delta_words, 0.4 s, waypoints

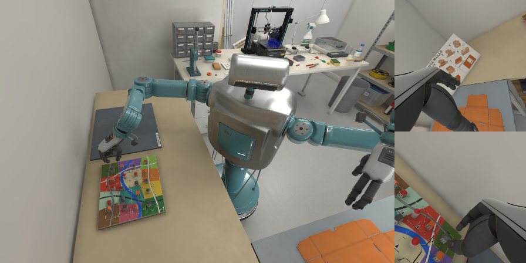R -332 683 541, -2 100 -1, -94 -2 -34, 12, tips 15 28 124, 15 67 126, 7 43 69. L 455 451 292, 0 100 0, 59 0 81, 96, tips 15 12 123, 21 -106 124, 4 -106 125. Base. Camera 1578, 3 68 74, 100 -5 0

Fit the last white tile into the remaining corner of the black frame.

R right 63 up 77 away 13 ccw 10 tipright 1 open 1t500500500i500500499m499500503 L right 0 B500500500
